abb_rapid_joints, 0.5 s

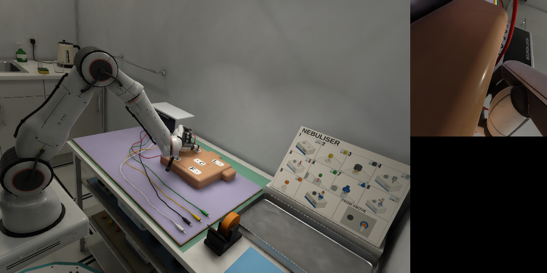R joints 12 26 117 113 58 115, 781 -20 886, 93 -21 -30, 22 97 2, 0, tips 22 54 154, 26 78 158, 9 64 88, -15 61 79, -31 59 72. Torso joints 400. Base. Camera -98 -721 1424, 74 54 -39, 64 -75 16
MoveAbsJ [12.1,26.2,116.9,113.3,58.2,114.6], vmax, fine, tool0;
g_MoveTo 0.0;
Set_thumb [22.0,53.9,154.4];
Set_index [25.9,78.2,157.5];
Set_middle [9.3,64.1,88.4];
Set_ring [-14.5,61.2,79.2];
Set_little [-31.4,59.3,72.0];
Set_torso [400.2];
Set_base [0.0,0.0,0.0];

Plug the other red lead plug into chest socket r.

MoveAbsJ [12.0,25.8,117.2,113.1,57.6,115.1], vmax, fine, tool0;
g_MoveTo 0.6;
Set_thumb [22.4,51.4,154.6];
Set_index [25.5,80.2,157.8];
Set_ring [-15.1,61.7,79.4];
Set_little [-30.5,59.3,72.0];
Set_base [0.1,0.1,0.0];
